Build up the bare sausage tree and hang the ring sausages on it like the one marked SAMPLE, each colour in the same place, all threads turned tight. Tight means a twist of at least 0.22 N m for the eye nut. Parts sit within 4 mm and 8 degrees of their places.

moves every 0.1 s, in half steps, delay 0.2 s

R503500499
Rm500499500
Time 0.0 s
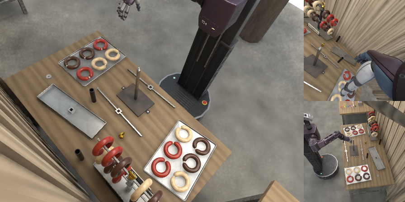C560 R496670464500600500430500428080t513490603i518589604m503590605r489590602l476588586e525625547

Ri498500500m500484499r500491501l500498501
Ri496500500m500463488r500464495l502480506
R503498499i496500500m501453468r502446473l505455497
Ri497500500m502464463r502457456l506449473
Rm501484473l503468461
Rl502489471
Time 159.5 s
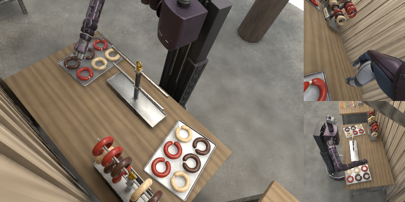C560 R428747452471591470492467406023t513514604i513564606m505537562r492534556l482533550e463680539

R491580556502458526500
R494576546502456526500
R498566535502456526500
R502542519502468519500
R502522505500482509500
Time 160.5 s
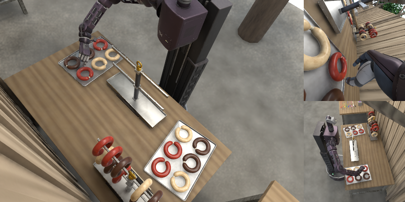C560 R425772468463582455545473415023t513514604i513564606m505537562r492534556l482533550e468699539

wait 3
R500498500
hold
R501498498
hold
hold
R501508498
R501518498498498499500
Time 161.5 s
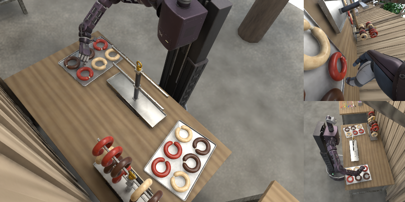C560 R425772468463582456545474414023t513514604i513564606m505537562r492534556l482533550e468699539

R501538498
R500552500
R503560499
R501552498
R501538498
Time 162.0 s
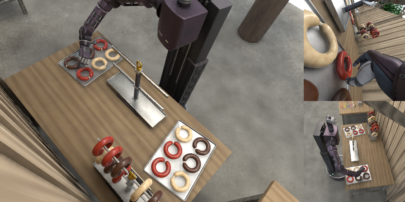C560 R425779468464582455545473415023t513514604i513564606m505537562r492534556l482533550e468703535

R503524499
R503510499
hold
hold
Rt503504501i500494500
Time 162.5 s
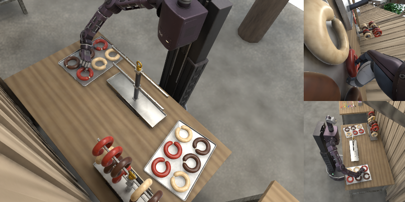C560 R425786468464581455545473415022t510515604i513564606m505537562r492534556l482533550e469710530

Rt502505501
Ri500494500
Rt502505500i499494500
Rt502506500i499499500
Rt502506500
Rt502505499i501493498
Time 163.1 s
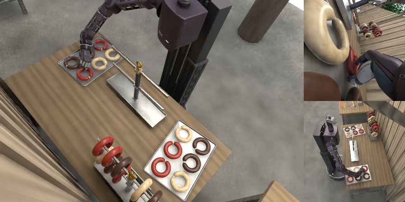C560 R425786468464582455545473415015t510520605i513558606m505536562r492534556l482533550e469710530

Rt503511497i503484496m500500498r500500498l500500498
Rt504517494i504477492m500500497l501500498
Rt504516495i503482494r500500497
Rt503518494i502481493m500500497l501500498
Rt502512497i501488497r500500498
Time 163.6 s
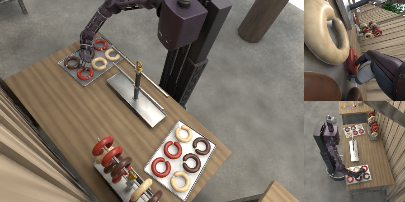C560 R425786468464582455545473415011t511522604i513555605m505537561r492534554l482533549e469710530

Rt502508498i501492498m500500497r500500498l500500498
Rr500500498l500500498
Ri501491498m500500497r500500498
Rr500500498l500500498
hold
R501494498m500501498r500501498l500501498
R501480498
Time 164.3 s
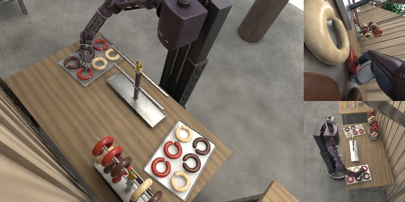C560 R425786468464582455545473415011t511522604i513555605m505537555r492533550l482533545e469710530

R501458498
R503444499498506495500
R506440501494514486500r499501499l500501500
R513446500489524474500t502511498i502489497
R518456500484534465500t502513497i502487496
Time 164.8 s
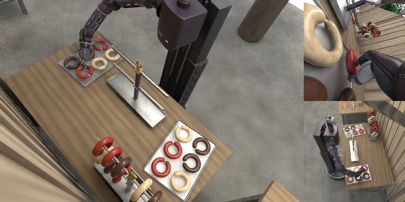C560 R424780468464582455544473415012t511522604i513555605m505538553r492534548l482534543e468705534

R528466499481540459500t502515496i502486495r500501499
R538472500478542455500t502517495i502484494
R552476500476540454500t502519494i502483494
R560478502474538455500t502520494i503482494
R567478501472536454500l500500499
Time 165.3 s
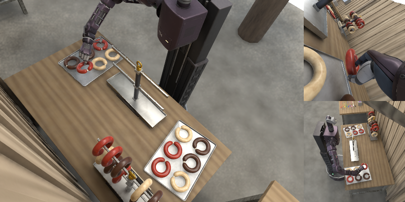C560 R430771468475585453510454412011t511522604i513554605m505538553r491536547l482535543e472701543

R571478503469534455500t503519494
R574476504467532454500
R577474508467528451500
R576470510465522450500
R573468511465518450500
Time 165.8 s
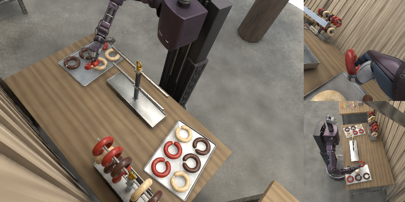C560 R444766468489580441469441426010t511523604i513554605m505538553r491536547l482535542e482701554

R569466511464514448500
R563464512465508446500
R556464509466502444500
R549468505468498443500
R541474499470494444500
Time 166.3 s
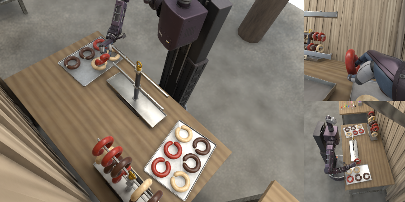C560 R463757470510558419431446452010t511523604i513554605m505538553r491536547l481535542e488698560

R531482496476492447500
R522490493482494457500
R513496493490496472500
R507498495495498488500
hold
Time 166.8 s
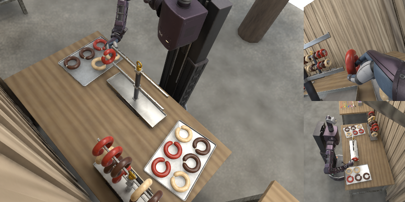C560 R473751470532529410414471459010t512523604i513554605m505538553r491536547l481535542e488697560

R501500498t500518494i503482493
hold
hold
R501500498505498503500
R500500496511496505500
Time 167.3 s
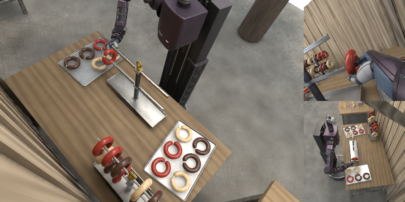C560 R473750470535525410412474459010t512523604i513554605m505538553r491536547l481535542e488697560

R505502491519492507500
R512502481520490508500
R528502467517492506500
R542500454510496503500
R554500447
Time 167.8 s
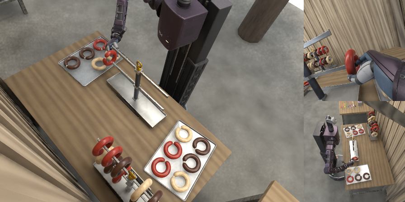C560 R474751469537534413415475454010t511523604i513554605m505538553r491536547l481535542e487695560

R558498444502500501500
R559498443
R560498441
R560500441e532562482
R560500441
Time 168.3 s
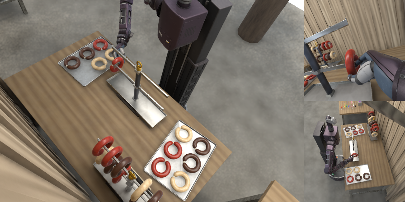C560 R486751457538540417416476450010t511523604i513554605m505538553r491536547l481535542e490704559

R560498441
R558498440
R553502444
R543508452
R526516466
